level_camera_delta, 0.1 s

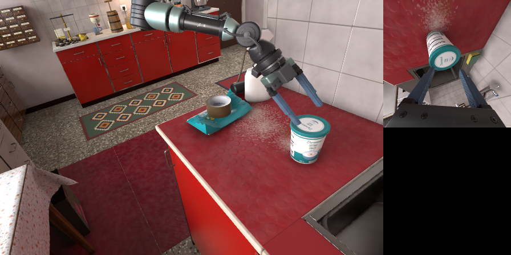R 250 336 495, 54 77 -34, 83 -40 39, 63. Camera 492, -8 57 82, 99 14 0

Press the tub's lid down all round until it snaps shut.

R505503500494514511500
